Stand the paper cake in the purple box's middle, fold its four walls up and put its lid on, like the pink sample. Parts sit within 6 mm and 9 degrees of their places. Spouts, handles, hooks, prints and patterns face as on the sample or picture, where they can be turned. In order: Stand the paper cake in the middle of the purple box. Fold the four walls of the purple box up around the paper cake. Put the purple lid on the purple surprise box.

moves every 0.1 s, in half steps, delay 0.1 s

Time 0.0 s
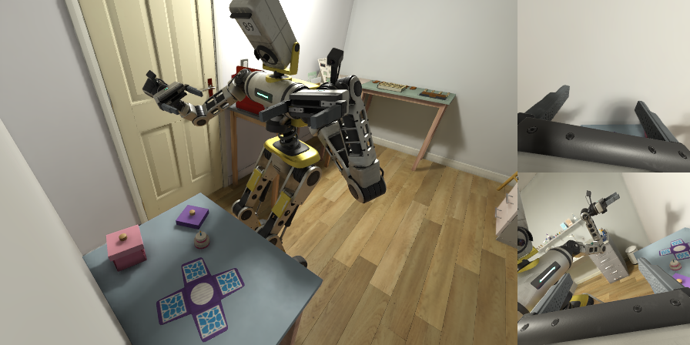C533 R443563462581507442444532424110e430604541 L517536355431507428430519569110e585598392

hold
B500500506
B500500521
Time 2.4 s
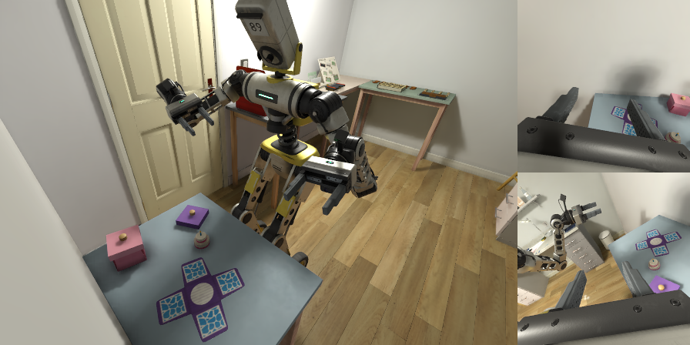C533 R462574427565538434424526440061e421599519 L529581345439524424426518565082e598619423

R505544441509520520500 L465602479511506491500e490510513
R503552438510522518500 L458600480513506490500
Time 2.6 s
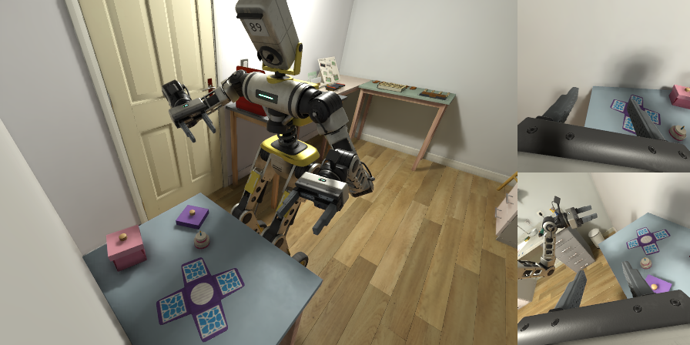C533 R463578421557545431418522447061e421598516 L525592343438528427428518567082e597621426

R501554436510522518500 L452596480516508490500
R496558436509522517500 L446594480517510489500
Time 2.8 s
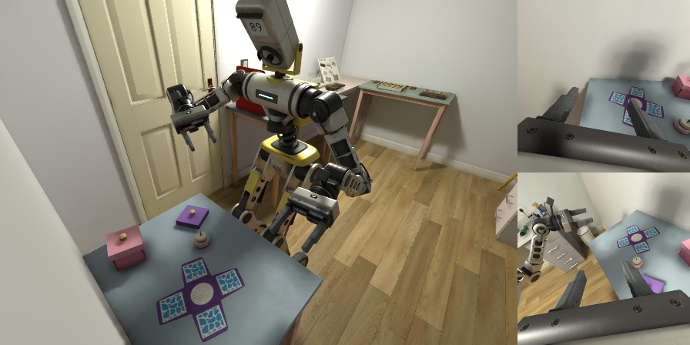C533 R464584415548551429413518454061e422597511 L521603340437533429431517570082e596622426

R491560435509520517500 L441588480517510489500
R490562436509518517500 L433582482518510487500
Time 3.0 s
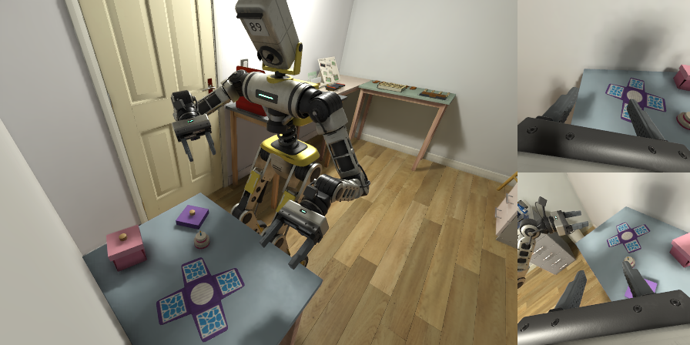C533 R463590408539557427408513462061e424597507 L515613338436540434434515573082e593622424

R491562438507518516500 L426574483521512484500
R493564442506516514500 L415556486524512482500
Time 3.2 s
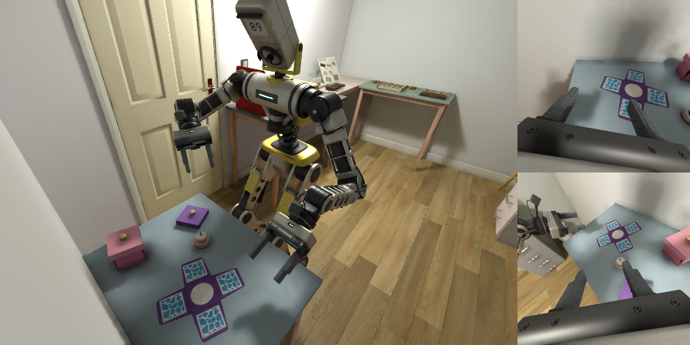C533 R462597401530561427405509469061e426597502 L508622336436547439437513577082e588622419

R496568445506512511500 L405534490525514483500
R498572451504510507500 L400508496525514483500
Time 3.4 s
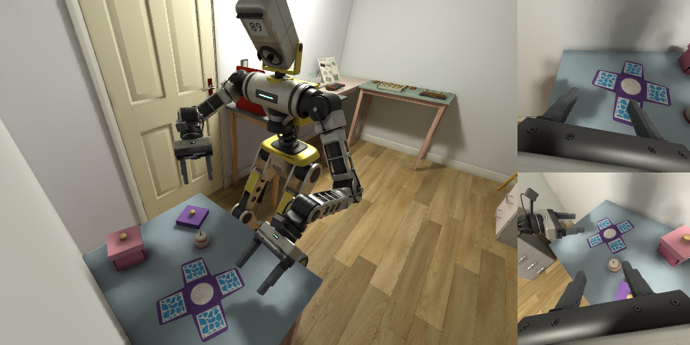C533 R461605393521565427403503476061e430598495 L496630334437559449443510582082e577619409

R501574453503508506500 L400490499525514483500
R504574459501504504500 L398490497520512486500e390462452
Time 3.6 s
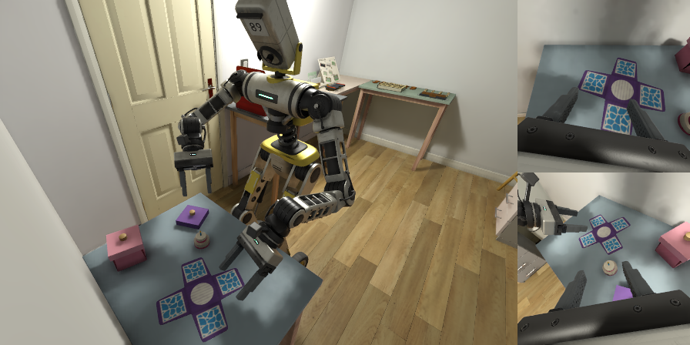C533 R461611388517566427402502478061e432598494 L488631334438565456447506584082e571618405

R506570463 L401500492514508489500
R506558472 L419512488510504493500
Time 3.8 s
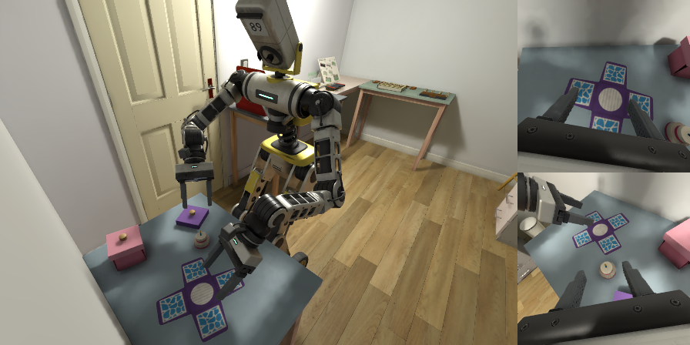C533 R462619384515567427402500480061e436600491 L477630333440572465451502587082e560613399

R506540480 L445518487
R504520490 L472514492500502500500
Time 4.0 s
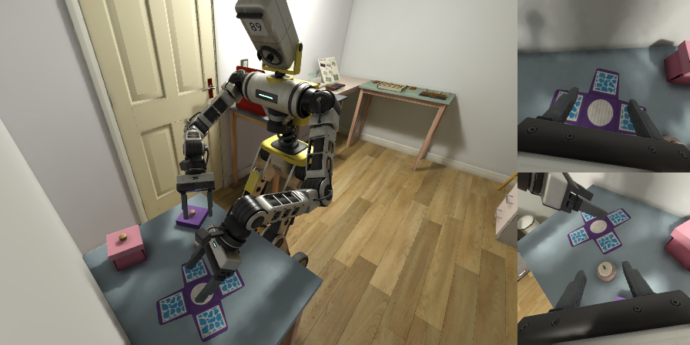C533 R462626380515567427402500480061e438602490 L468631332442575469453500588082e550609397

hold
hold
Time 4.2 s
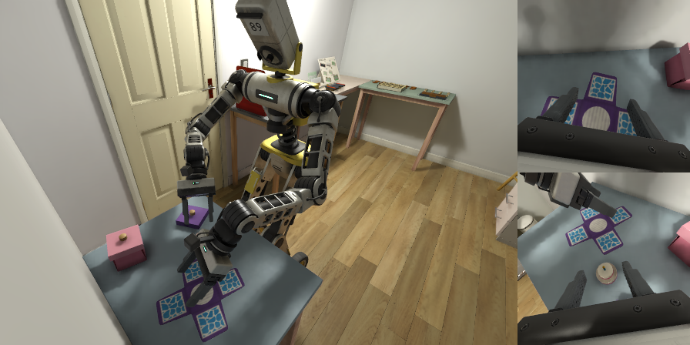C533 R463629379515567427402500480061e440602489 L464633331442576469453500588082e546608397

hold
R503524492500500500497 L491526494
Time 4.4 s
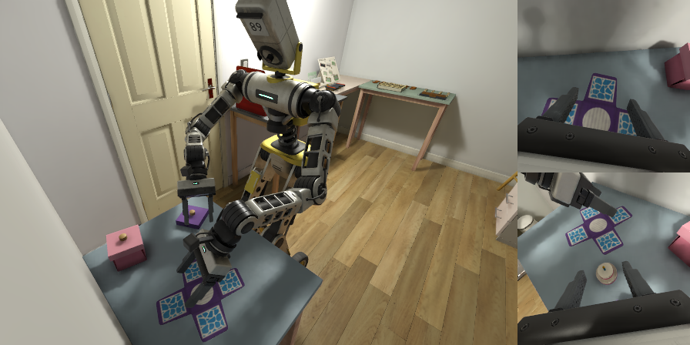C533 R463629379515567427402500480061e440602489 L464632331442576469454500589082e546608397

R506546483 L482548490
R507558479 L479554490
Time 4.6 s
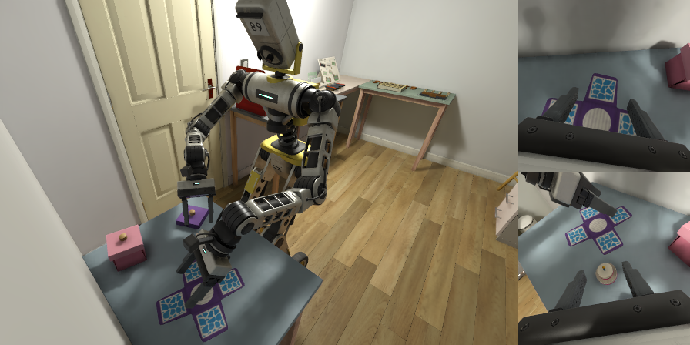C533 R463630378515567427402500480061e440603488 L464634330442575469453500588082e546608397

R507556479 L486542492500498500500
R506546483 L492532497
